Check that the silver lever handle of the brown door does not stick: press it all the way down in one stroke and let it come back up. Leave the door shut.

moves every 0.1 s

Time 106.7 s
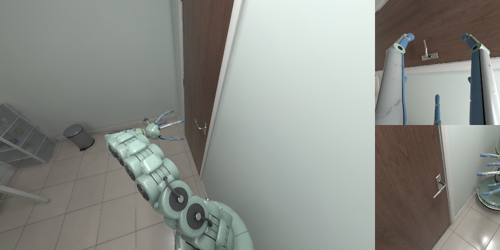C548 R480653388572537559569470435183t500400692i595469692m559581692r441581692l405469692e449590311

hold
Rt500511505i495502503m497495503r503495503l505502503
Rt500553514i474508510m484478510r516478510l526508510
Rt500598508i444518514m465452514r535452514l556518514
Rt500625483i430523509m459444510r541444510l570523509
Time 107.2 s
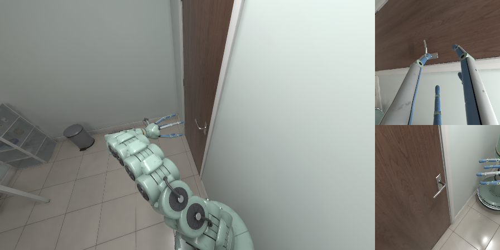C548 R481653388572537559569470435076t500482705i555482705m534546705r466546705l445482705e449590311

Rt500608459i441519502m464450502r536450502l559519502
Rt500561466i469510498m480473498r520473498l531510498
Ri485505498m490486498r510486498l515505498
Rt500504497m496495499r504495499
hold
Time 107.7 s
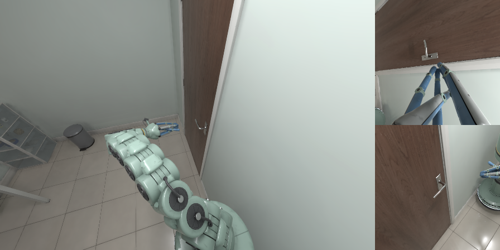C548 R481653388572537559569470435045t500566667i508497704m506508704r494508704l492497704e449590311

R503501501498497500500
R507504503495491500500
R512506506493485500500
R515508508490481500500
R518509509488478499500
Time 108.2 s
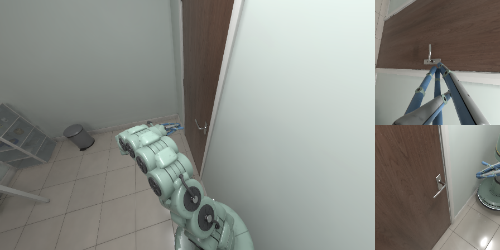C548 R485656391557544570582462457045t500567666i508497704m506508704r494508704l492497704e460583312

R518510510487476499500
R519511511487475497500
R519512512488474495500
R520511515488472494500
R522512516488471492500
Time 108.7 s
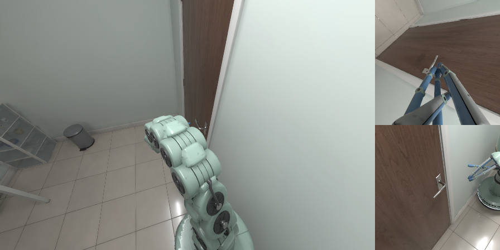C548 R493663398525555580586450507045t500566666i508497704m506508704r494508704l492497704e482574314

R525513519488469489500
R526516520488467487500
R525517523489466485500
R524515526490465482500
R523513530492466480500
